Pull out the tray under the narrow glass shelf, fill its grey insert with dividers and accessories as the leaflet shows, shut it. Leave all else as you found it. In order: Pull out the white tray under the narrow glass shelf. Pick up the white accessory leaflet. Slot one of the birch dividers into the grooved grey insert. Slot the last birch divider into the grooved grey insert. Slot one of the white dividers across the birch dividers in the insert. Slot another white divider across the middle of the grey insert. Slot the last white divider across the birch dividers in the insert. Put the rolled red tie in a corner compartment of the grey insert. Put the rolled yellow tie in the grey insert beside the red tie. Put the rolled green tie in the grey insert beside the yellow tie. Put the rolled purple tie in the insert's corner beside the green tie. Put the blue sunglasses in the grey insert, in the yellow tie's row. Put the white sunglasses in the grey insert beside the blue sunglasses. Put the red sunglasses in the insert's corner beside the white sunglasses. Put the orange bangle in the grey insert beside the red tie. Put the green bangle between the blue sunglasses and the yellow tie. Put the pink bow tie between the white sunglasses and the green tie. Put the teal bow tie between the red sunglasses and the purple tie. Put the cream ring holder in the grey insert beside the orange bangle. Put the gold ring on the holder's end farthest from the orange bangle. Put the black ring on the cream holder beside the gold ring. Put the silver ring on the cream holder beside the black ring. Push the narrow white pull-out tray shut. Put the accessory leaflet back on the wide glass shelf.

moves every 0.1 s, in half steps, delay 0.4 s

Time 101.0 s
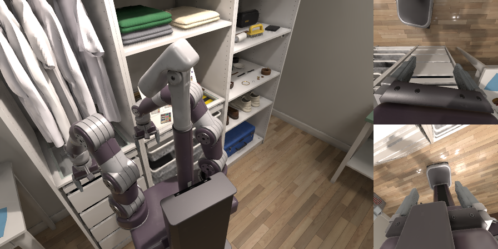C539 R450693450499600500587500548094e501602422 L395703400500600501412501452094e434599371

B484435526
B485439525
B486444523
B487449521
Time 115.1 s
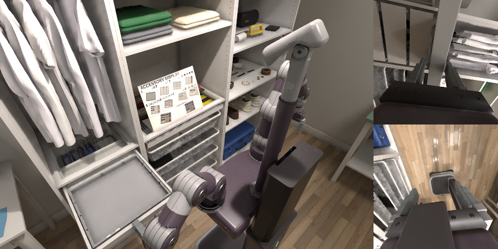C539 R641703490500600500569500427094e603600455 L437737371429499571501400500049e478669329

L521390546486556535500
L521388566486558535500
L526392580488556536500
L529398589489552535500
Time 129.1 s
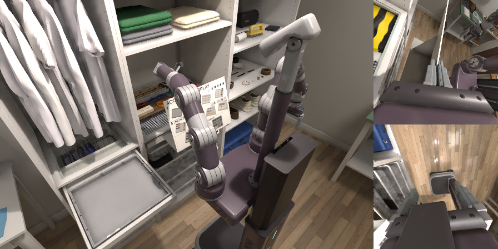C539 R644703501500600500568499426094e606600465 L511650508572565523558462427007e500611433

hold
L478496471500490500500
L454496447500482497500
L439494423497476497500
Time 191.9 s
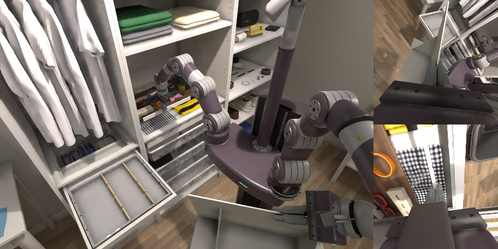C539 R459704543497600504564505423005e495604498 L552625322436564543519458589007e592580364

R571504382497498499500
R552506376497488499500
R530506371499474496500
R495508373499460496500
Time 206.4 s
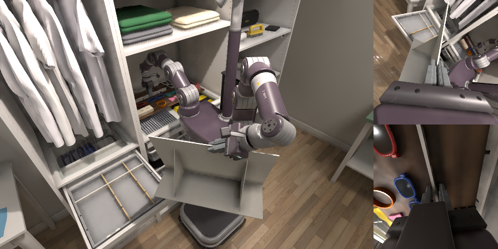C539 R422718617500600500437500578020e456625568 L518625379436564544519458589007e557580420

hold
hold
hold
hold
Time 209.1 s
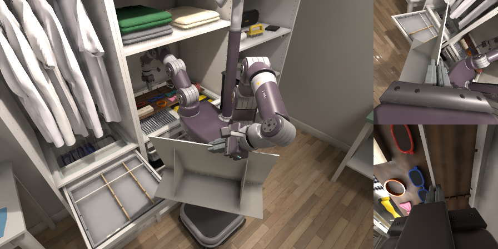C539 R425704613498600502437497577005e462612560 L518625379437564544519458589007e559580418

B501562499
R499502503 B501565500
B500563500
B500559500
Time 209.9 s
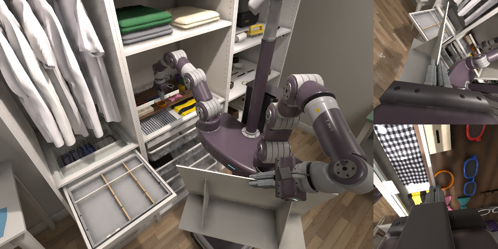C539 R452703578498600503437497577005e488613528 L546625344436564544519458589007e585580385

hold
hold
hold
hold
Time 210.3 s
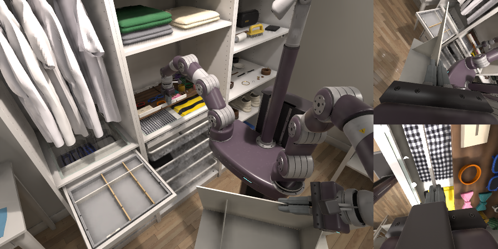C539 R466703562498600503437496577005e501613511 L559625326436563544520458589007e598580369

hold
hold
hold
hold
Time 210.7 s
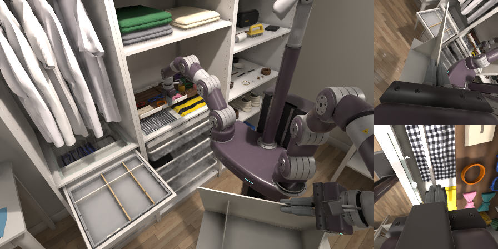C539 R465704563498600503437497577005e501613511 L558625328437564544519458589007e598580369

R506500494
R536500456
R568498414
R583496390
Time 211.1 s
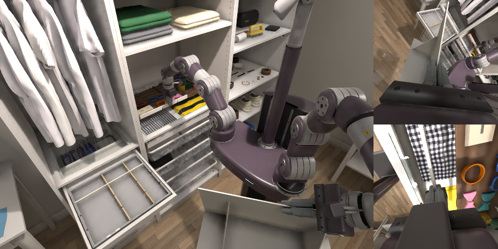C539 R466703562498600503437496577005e501613511 L559625327436563544520458589007e598580368

R580498385497500499500
R554504379
R525508372
R494510369497500497500
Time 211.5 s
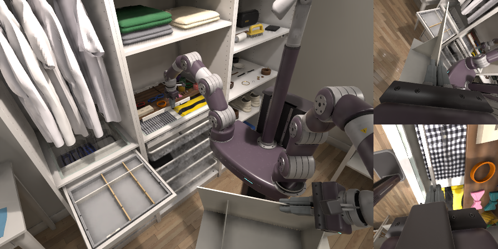C539 R472704554497600504437496577005e506605505 L558625328437564544519458589007e598580368

R468512372
R448512376
R435512380
R428512385 L502498499
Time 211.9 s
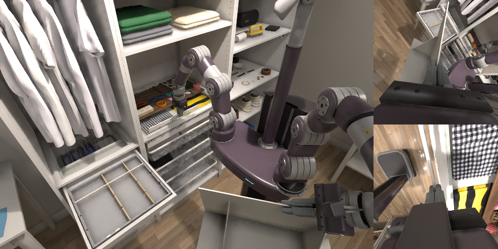C539 R484705528498600504437496578005e512594491 L559625327436563544519458589007e598580369

R423512389494500502500
R423512391
R423512389
R425514388
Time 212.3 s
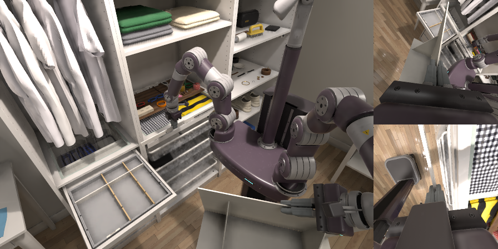C539 R474708501499600504437497578005e507593479 L558625327436564544519458589007e598580369

R425516388
R425516388
R425516388496498499500
R427518387
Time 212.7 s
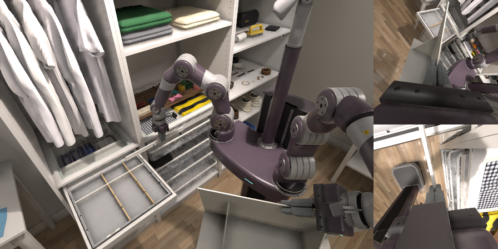C539 R455711475499600502437498578005e493598465 L558625327437564544519458589007e598580368

R427518387
R427518387
R427520389
R434522398
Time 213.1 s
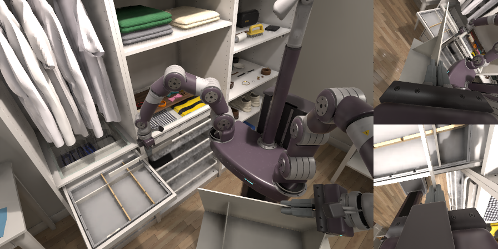C539 R441714454500600501437499578005e485604455 L558625327437564544519458589007e598580368

R443522411
R461524441
R482524472
R495514491
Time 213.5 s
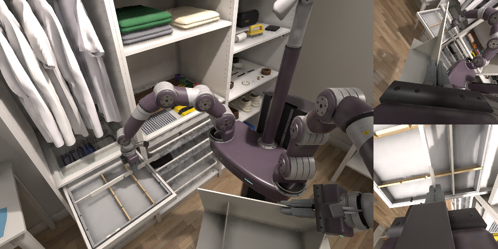C539 R425719430501600501437500577005e476616442 L558625327437564544519458589007e598580368

hold
hold
hold
hold
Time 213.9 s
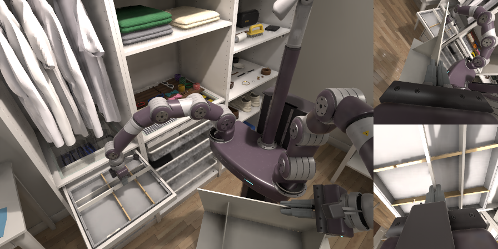C539 R416725417500600500437500577005e470628435 L558625327437564544520458589007e598580369

hold
hold
hold
hold
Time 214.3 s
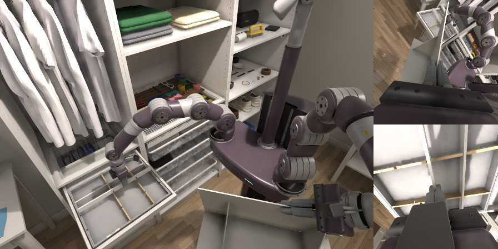C539 R416725417500600500437500577005e470628435 L558625327437564544519458589007e598580369

hold
R503506495
R504516492
R504522494
R504524499
R502522499
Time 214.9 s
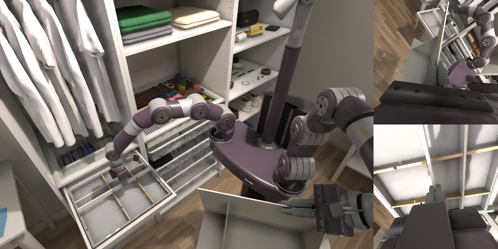C539 R416725417500600500437500577005e470628435 L558625327437564544519458589007e598580369

R501522502
R501524502
R501522502
R503512501
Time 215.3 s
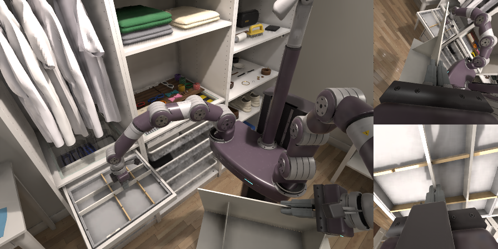C539 R417730415500600500436500577005e470631434 L558625327437564544519458589007e598580369

R503502501
hold
R503502501498502501500
hold
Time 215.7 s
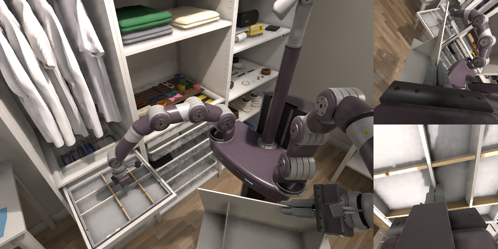C539 R417735415500600500436500577005e469635433 L558625327437564544519458589007e598580369

hold
hold
R501502502498500501512
hold
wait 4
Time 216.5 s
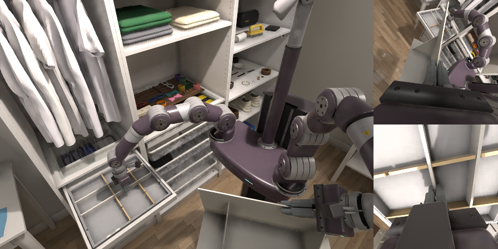C539 R417735415500600500436500577017e468635433 L558625327437564544519458589007e598580368

R503460501
R504422505
R518414523503500501500
R535426549
R554448579
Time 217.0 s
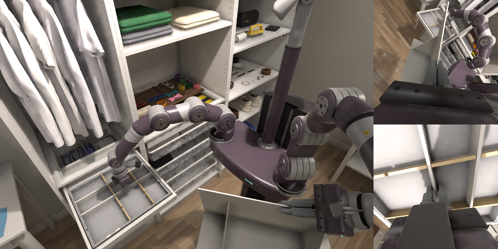C539 R417735415500600499437500577017e468635433 L558625327437564544519458589007e598580369

R565470601502500499500
R570480609504500501500
R573482611504500501500
R573482611504500501500
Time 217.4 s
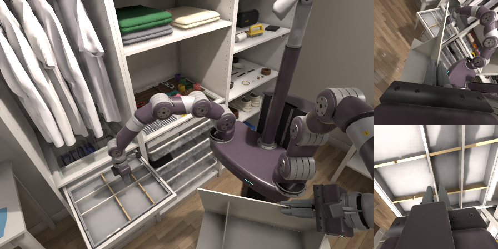C539 R420720420498600500437499577017e474621437 L558625327437563544520458589007e598580369

R571482611504500501503
R569484612504500501500
R569484612
R568484614504500501500
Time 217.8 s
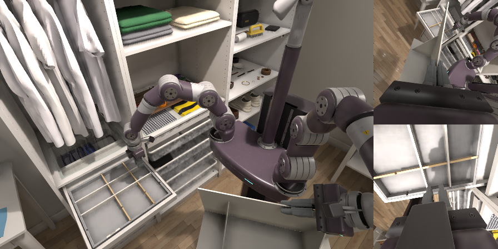C539 R434715442497600501437497577017e483607449 L558625327437564544520458589007e598580368

R566486615506500500500
R562486616
R560488617504500501500
R551488622505502503500
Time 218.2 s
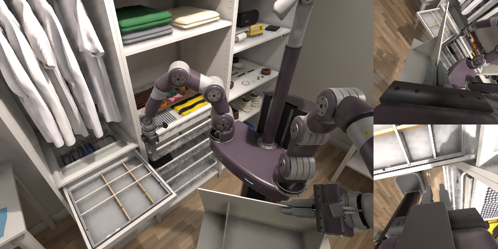C539 R448711466495600503437495577020e492598461 L558625327437564544520458589007e598580368

R544490625506502500500
R528490628506500500500
R514492630
R500492633505500503500
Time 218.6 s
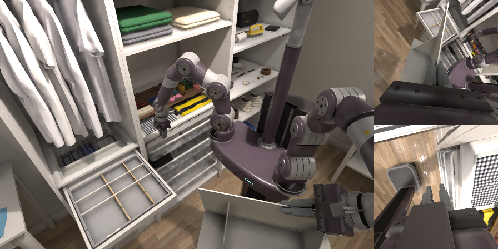C539 R463708493493600505437492577020e503594476 L559625327437564544520458589007e598580368

R487494633507500502500
R475496628507500502500
R468496626
R466496627505502503500
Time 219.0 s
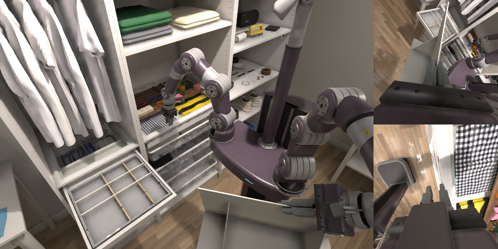C539 R468707521492599508438489577020e505597489 L559625327437564544520458589007e598580368

R468496620
R480496574505500503500
R494498525
hold
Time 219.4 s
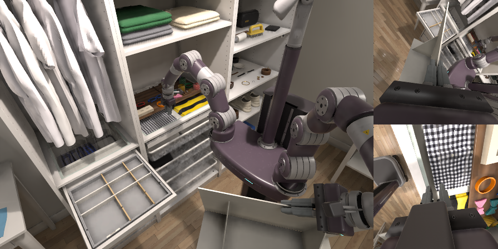C539 R463706545491599510438487577020e502603500 L559625327437564544520458589007e598580368

R501496497
hold
hold
R499500503
